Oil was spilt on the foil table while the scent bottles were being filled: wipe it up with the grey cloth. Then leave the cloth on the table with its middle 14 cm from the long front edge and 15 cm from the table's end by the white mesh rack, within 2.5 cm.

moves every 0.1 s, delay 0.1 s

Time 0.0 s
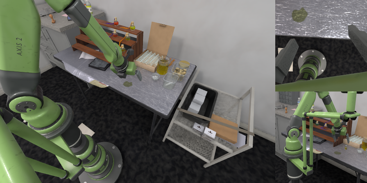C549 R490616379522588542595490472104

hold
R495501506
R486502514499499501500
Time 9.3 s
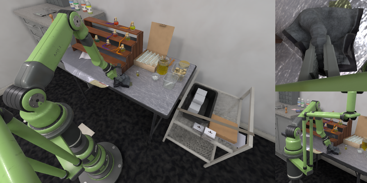C549 R471661419553583515526500403010

hold
hold
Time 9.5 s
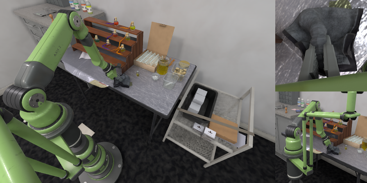C549 R471660419553583515526500403010

R499500500
hold
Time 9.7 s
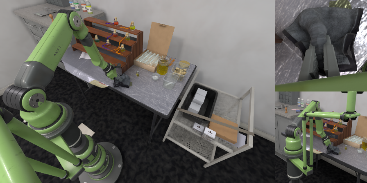C549 R471660419553583515526500403010

hold
hold
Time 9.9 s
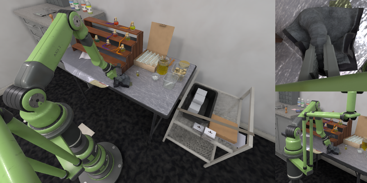C549 R471660419553583515526500403010

hold
R503501499
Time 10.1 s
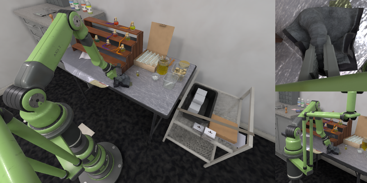C549 R471660419553583515526500403010

R514503498
R525505495
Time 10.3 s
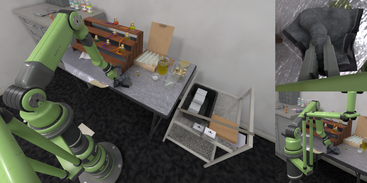C549 R473661419553583515526500403010

R533505487
R534504480
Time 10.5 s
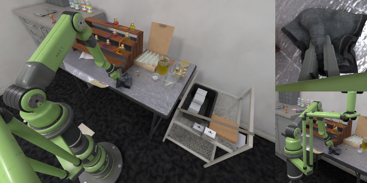C549 R479662417553583515526500403010

R535504476
R533503476
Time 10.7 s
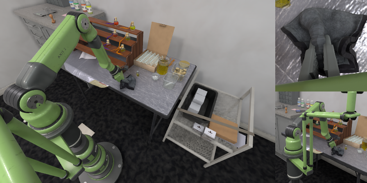C549 R486662413553583515526501404010

R525503477
R513503481
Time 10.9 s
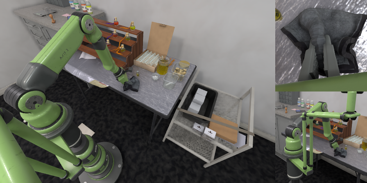C549 R492662409553583515526501403010

R497503487
R483504495
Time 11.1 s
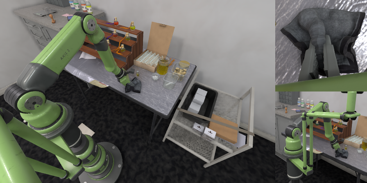C549 R493662406553583515526501403010

R470504507
R463503516
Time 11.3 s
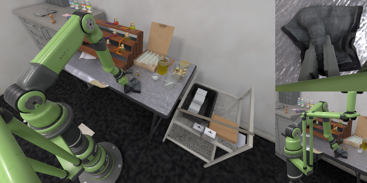C549 R488662407554583515526500403010

R462503521
R465504523
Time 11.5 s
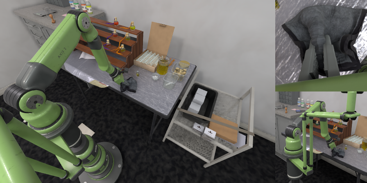C549 R480662411554583515526500403010

R473504520
R484503516
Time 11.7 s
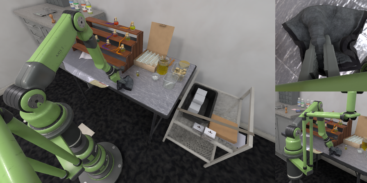C549 R475662416554583514526500403010

R499503507
R512504499
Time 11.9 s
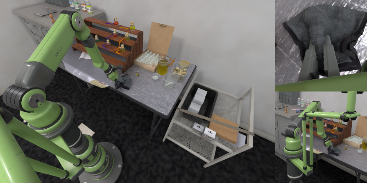C549 R474662417554583514526500403010

R525503488
R532503480
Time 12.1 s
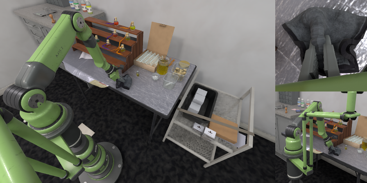C549 R478662416553583515526501403010

R536503476
R535503476
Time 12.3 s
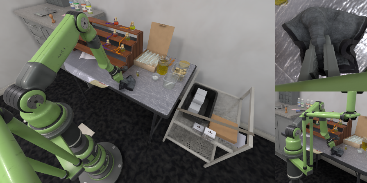C549 R485662412553583515526501403010

R531503478
R527502480499502500500
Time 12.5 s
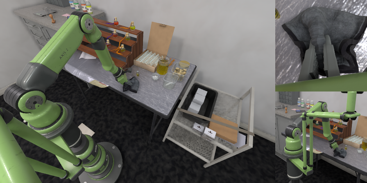C549 R492662407553583515526501403010

R528498479499504498500
R532495477500506497500
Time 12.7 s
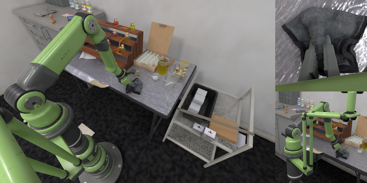C549 R498661403554583513524500403010

R537495474501507496500
R542496472501508496500
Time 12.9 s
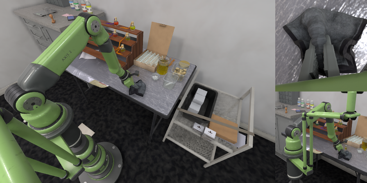C549 R505660399557582512520500402010

R543498471500508495500
R543499471500509495500
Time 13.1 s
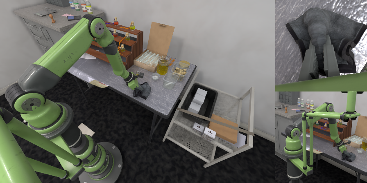C549 R514660393560580509515500401010

R540501473500508495500
R536502476500507496500
